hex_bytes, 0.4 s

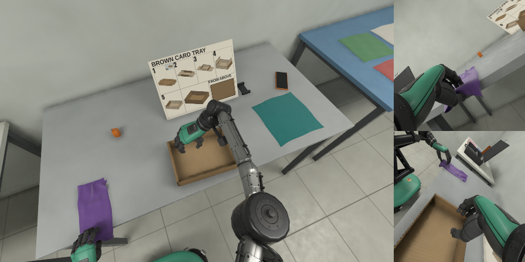R -51 659 316, -3 100 -1, -96 -4 -26, 44, tips 15 17 124, 21 76 125, 4 76 125, -13 76 122, -27 79 109. L -413 791 20, -24 71 66, 25 70 -67, 18, tips 15 -30 125, 21 -62 126, 4 -63 125, -12 -62 122, -28 -64 109. Base. Camera 1601, -3 86 51, 100 4 0

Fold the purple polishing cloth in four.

8008008008008008008C58008008008008008008008008008008008008008008007FC81E7CB800800800FFF8286B57787F98D07BC7FC8637DB8008287FE80B81D801800800800
